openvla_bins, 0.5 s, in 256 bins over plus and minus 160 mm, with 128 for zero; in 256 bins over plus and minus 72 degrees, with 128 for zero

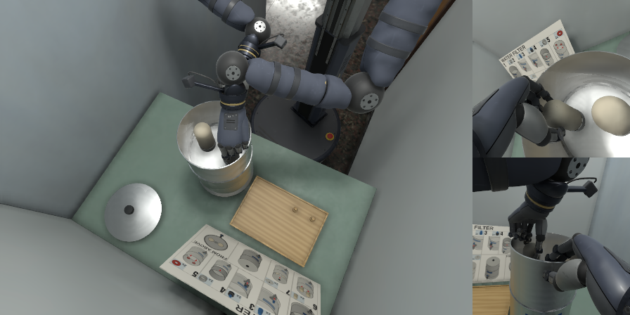R 2 -137 790, 6 91 41, -75 31 -58, 0, tips 16 40 124, 25 55 125, 5 52 126, -10 43 56, -22 42 51. L -19 -31 763, 7 34 94, 9 -94 33, 31, tips 15 -14 124, 15 -76 126, 7 -44 74, -10 -41 66, -21 -39 60. Base. Camera 995, -6 -34 -94

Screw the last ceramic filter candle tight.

128 128 128 128 128 128 0 128 128 128 128 128 128 128 128 128 128 128 128 128 128 128 128 128 127 133 155 203 33 129 111 124 130 145 123 128 128 123 127 128 124 128 127 126 128 128 128
